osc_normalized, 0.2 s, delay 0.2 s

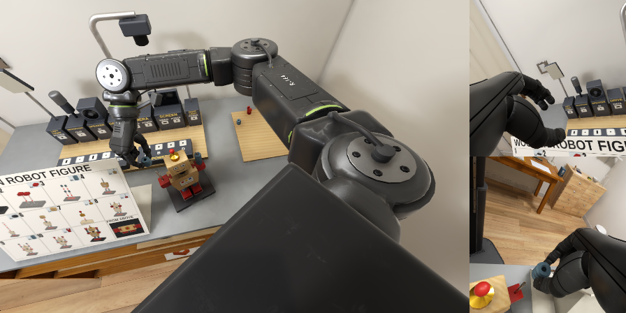R 456 -52 1107, -19 -10 -98, -46 89 0, 8, tips 13 25 105, 13 55 105, 6 37 57, -8 35 50, -18 34 46. L 581 201 1213, 38 -34 -86, -92 0 -40, 35, tips 13 -15 104, 20 -63 105, 5 -63 106, -8 -33 55, -18 -33 50. Base. Head -43 57. Camera 105 -46 1530, 39 -37 -84, -68 -73 0

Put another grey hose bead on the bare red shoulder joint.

[0.005, 0.003, -0.012, 0.008, -0.005, 0.005, 1.00, 0.000, 0.000, 0.000, 0.000, 0.000, 0.000, 0.000, 0.000, 0.000, 0.000, 0.000, 0.000, 0.000, 0.000, 0.000, 0.001, 0.002, -0.001, 0.000, 0.000, 0.000, 0.11, 0.000, 0.000, 0.000, 0.000, 0.000, 0.000, 0.000, 0.000, 0.000, 0.000, 0.000, 0.000, 0.000, 0.000, 0.000, 0.000, 0.000, 0.000, 0.000, 0.000]
